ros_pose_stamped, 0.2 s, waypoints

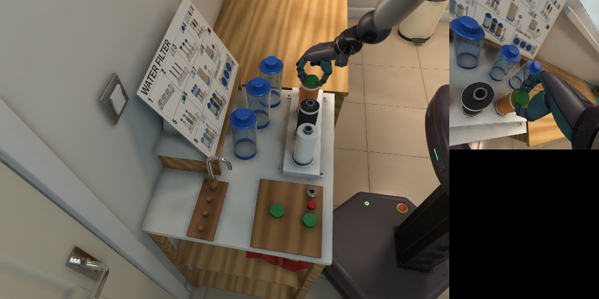R 429 -191 188, 3 0 -100, 92 -39 3, 39, tips 15 22 124, 24 76 125, 6 76 125, -10 43 56, -22 42 51. Base. Camera 484 546 868, 19 -54 -82, -98 -20 -9
pose: {position: {x: 0.4289, y: -0.1915, z: 0.1879}, orientation: {x: 0.835, y: 0.550, z: 0.012, w: 0.007}}
gripper: {position: 0.0391}
thumb: {thumb_x: 0.0154, thumb_y: 0.0216, thumb_z: 0.1241}
index: {index_x: 0.0240, index_y: 0.0757, index_z: 0.1251}
middle: {middle_x: 0.0063, middle_y: 0.0757, middle_z: 0.1249}
ring: {ring_x: -0.0100, ring_y: 0.0431, ring_z: 0.0557}
little: {little_x: -0.0218, little_y: 0.0415, little_z: 0.0507}
base: {forward: 0.0000, left: 0.0000, turn_left: 0.000}

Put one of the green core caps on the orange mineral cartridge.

pose: {position: {x: 0.4289, y: -0.1914, z: 0.1884}, orientation: {x: 0.835, y: 0.550, z: 0.012, w: 0.008}}
gripper: {position: 0.0523}
thumb: {thumb_x: 0.0155, thumb_y: 0.0133, thumb_z: 0.1242}
index: {index_x: 0.0240, index_y: 0.0799, index_z: 0.1251}
middle: {middle_x: 0.0063, middle_y: 0.0800, middle_z: 0.1249}
ring: {ring_x: -0.0100, ring_y: 0.0414, ring_z: 0.0615}
little: {little_x: -0.0213, little_y: 0.0399, little_z: 0.0555}
base: {forward: -0.0001, left: -0.0001, turn_left: 0.000}
